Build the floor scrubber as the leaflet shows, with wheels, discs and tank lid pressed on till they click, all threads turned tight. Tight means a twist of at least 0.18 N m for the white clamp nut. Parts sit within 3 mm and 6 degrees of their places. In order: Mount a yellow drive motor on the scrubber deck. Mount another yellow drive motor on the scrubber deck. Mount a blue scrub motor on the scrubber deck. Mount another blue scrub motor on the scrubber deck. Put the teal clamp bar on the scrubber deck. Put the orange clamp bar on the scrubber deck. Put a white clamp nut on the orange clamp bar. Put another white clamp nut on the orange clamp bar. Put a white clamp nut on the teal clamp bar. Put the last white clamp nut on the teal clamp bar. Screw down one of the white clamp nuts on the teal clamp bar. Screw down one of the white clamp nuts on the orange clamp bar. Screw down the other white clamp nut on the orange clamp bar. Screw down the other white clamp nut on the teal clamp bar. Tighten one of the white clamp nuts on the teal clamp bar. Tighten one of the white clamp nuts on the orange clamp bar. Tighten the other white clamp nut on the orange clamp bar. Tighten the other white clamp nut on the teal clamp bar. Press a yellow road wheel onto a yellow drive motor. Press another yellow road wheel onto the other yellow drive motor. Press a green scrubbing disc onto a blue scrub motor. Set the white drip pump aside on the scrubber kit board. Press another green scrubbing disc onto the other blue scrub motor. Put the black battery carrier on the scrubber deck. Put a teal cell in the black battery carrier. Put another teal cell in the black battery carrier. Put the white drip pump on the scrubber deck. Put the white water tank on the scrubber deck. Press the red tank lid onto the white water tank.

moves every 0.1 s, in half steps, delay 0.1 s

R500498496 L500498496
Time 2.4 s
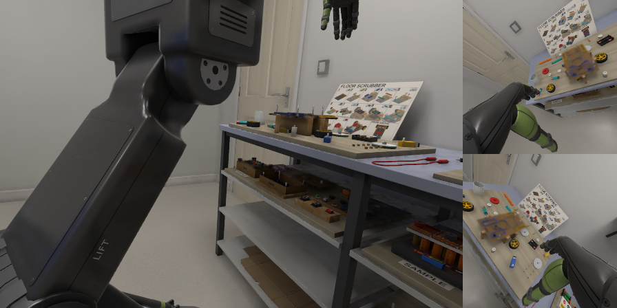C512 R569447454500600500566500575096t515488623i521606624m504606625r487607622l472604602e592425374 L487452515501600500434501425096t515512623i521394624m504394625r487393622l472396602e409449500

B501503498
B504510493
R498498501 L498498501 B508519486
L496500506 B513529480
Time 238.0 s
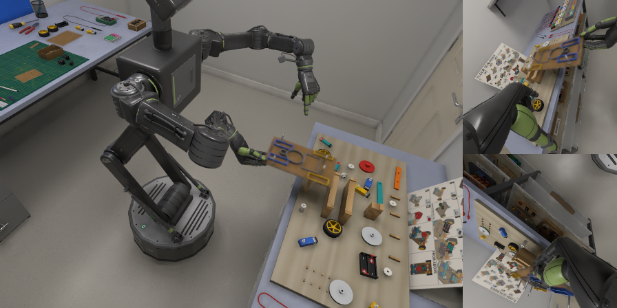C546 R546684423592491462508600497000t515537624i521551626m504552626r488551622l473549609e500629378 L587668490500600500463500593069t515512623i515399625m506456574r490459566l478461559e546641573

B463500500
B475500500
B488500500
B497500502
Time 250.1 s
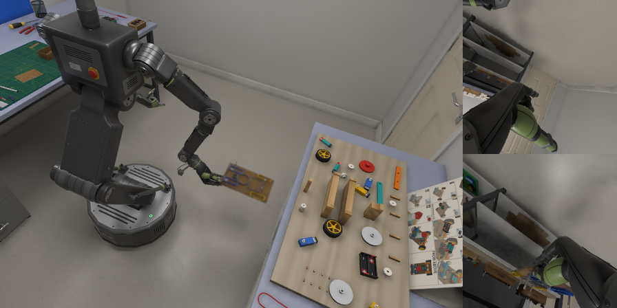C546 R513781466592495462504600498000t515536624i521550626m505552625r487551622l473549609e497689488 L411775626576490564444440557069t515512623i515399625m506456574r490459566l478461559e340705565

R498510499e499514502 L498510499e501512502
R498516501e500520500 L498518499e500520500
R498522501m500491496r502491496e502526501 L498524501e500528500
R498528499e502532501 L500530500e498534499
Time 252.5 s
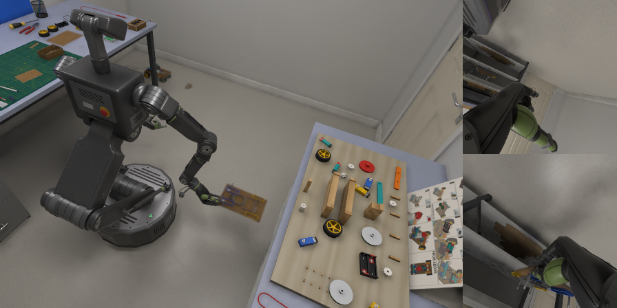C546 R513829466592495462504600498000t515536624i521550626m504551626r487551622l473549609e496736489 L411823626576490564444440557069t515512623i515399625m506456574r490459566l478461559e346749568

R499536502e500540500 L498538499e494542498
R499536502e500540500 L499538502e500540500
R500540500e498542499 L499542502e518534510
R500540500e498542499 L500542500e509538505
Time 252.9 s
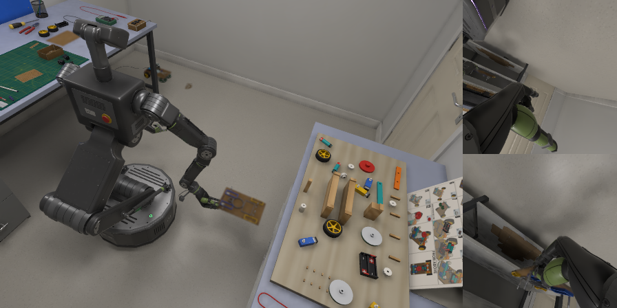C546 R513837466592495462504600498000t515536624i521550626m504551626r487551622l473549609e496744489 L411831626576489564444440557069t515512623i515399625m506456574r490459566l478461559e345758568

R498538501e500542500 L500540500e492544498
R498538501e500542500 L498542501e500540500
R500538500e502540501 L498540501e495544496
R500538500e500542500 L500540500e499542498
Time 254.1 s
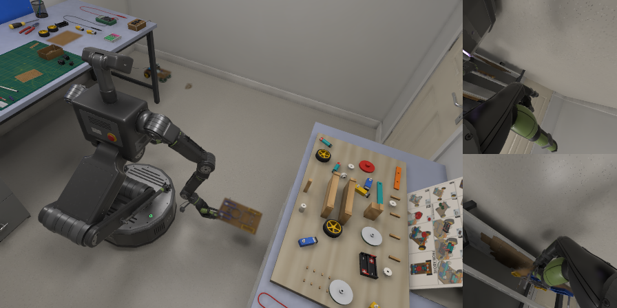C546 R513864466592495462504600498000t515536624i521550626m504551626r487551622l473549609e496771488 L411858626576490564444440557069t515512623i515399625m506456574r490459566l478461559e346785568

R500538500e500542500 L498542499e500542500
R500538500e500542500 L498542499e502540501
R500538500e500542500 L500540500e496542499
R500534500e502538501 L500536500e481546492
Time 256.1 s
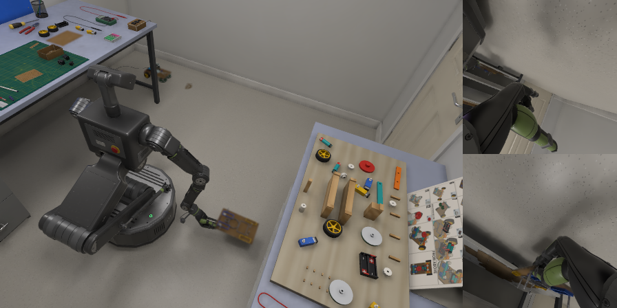C546 R513892465593497463503600499000t515536624i521550626m504551626r487551622l473549609e489796488 L411875626576490564444440557069t515512623i515399625m506456574r490459566l478461559e340805566

R500542494501498502500
R499542496501498502500
R499538496501498502500
R501520498502498501500
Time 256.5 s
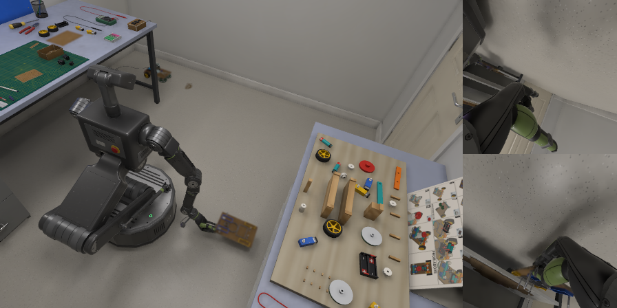C546 R513902463593499464501600499000t515536624i521550626m504551626r487551622l473549609e478804487 L411875626576490564444440557069t515512623i515399625m506456574r490459566l478461559e340805566

hold
hold
R500498500
hold
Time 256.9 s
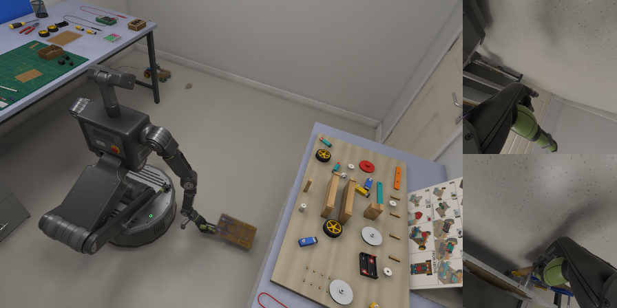C546 R513905463594500465500600500000t515536624i521550626m504551626r487551622l473549609e474806487 L411875626576490564444440557069t515512623i515399625m506456574r490459566l478461559e340805566

hold
R499500502t507552465i496463475r502491496
R500508500e503510505 L500508500e496512499
R500520500e505522504 L500522500e496526499
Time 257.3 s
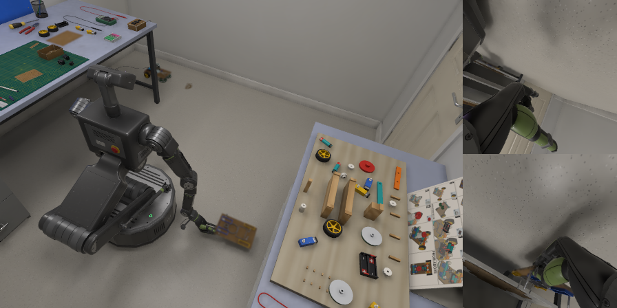C546 R513906463594500465500600500000t515536624i521550626m504551626r487551622l473549609e473806487 L411875626576489564444440557069t515512623i515399625m506456574r490459566l478461559e340805566

R500528500e506530502 L498532499e498534499
R500524500e504526501 L499528502e500528500
hold
Rr503490495
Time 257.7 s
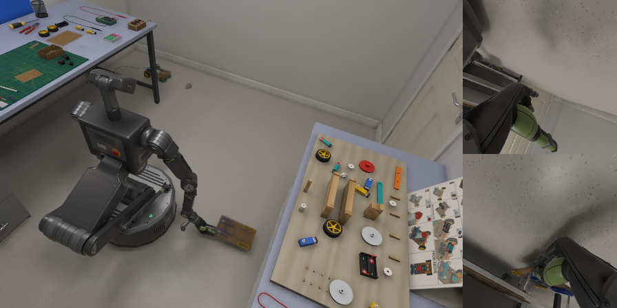C546 R513911463594500465500600500000t515536624i521550625m504551626r487550622l473549609e474811487 L411881626576489564444440557069t515512623i515399625m506456574r490459566l478461559e340811566

hold
hold
Rr501492496
hold
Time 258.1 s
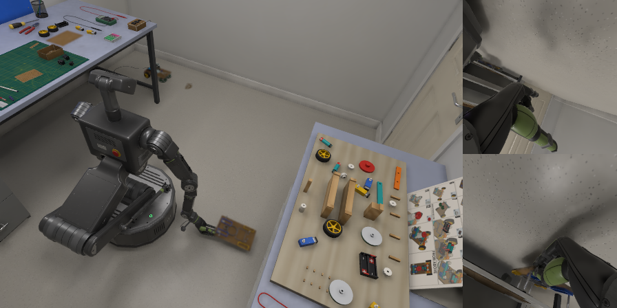C546 R513911463594500465500600500000t515536624i521550625m504551626r488551622l473549609e474811487 L411881626576489564444440557069t515512623i515399625m506456574r490459566l478461559e340811566

R497498497500508500500
R493496496501514502500
R491494495503520503500
R490494493503524503500
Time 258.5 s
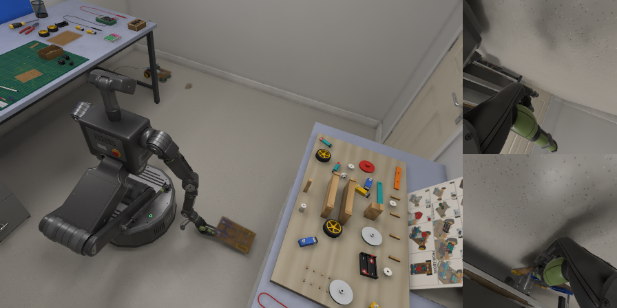C546 R511911462591502459498600501000t515536624i521550625m504551626r488551622l473549609e476811488 L411881626576489564444440557069t515512623i515399625m506456574r490459566l478461559e340811566

R488498492503524505500
R488500492505522506500
R487502494505518506500
R489502496505514506500
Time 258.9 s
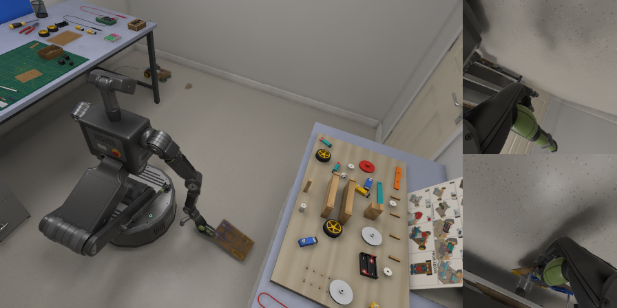C546 R508911460582507444494600504000t514536624i521550625m504551626r488551622l473549609e480808488 L411881626576489564444440557069t515512623i515399625m506456574r490459566l478461559e340811566

R490504499505512506500
R490506499505512506500
R490508499505510506500
R490510499505508506500
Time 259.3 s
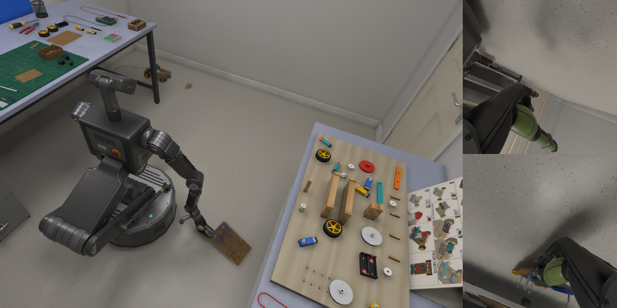C546 R506913459576514437489599509000t514536624i521550625m504551626r488551622l473549609e482807488 L411881626576490564444440557069t515512623i515399625m506456574r490459566l478461559e340811566

R491510501505504504500
R491508501505502504500
R493508502505502506500
R496506501503502505500
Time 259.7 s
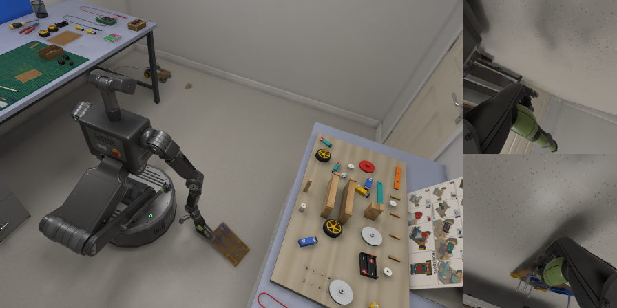C546 R504916459574519435486598513000t514536624i521550625m504551626r488551622l473549609e482807487 L411881626576489564444440557069t515512623i515399625m506456574r490459566l478461559e340811566

R496506501503500503500
R496506501503500503500
R495508503505500504500
R494508505505500504500
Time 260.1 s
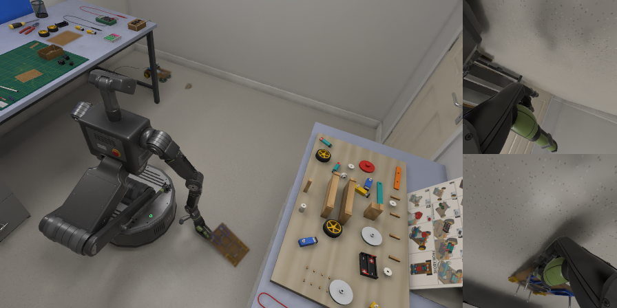C546 R503918459573523435483597515000t514536624i521550625m504551626r488551622l473549609e481807487 L411881626576489564444440557069t515512623i515399625m506456574r490459566l478461559e340811566

R495508503503500505500
R495508503503500505500
R495506503505500504500
R495506503505500504500
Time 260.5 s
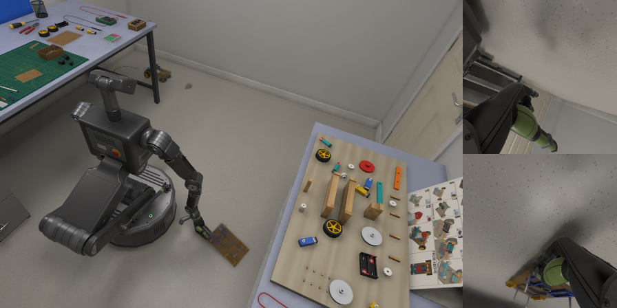C546 R502920460572527436480596518000t514537624i521550626m504552626r488552623l473549609e481808486 L411881626576489564444440557069t515512623i515399625m506456574r490459566l478461559e340811566

hold
hold
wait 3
R500500500
hold
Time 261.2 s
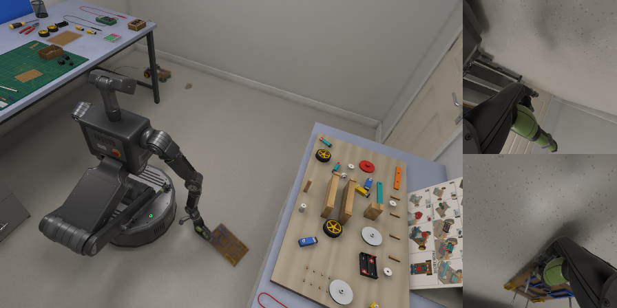C546 R501921460572529436478596519000t514537624i521550626m504552626r488552623l473549609e481808486 L411881626576489564444440557069t515512623i515399625m506456574r490459566l478461559e340811566

Rt509551465m501490495
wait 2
R496498493501498502500
R492500485
R489500480501496502500
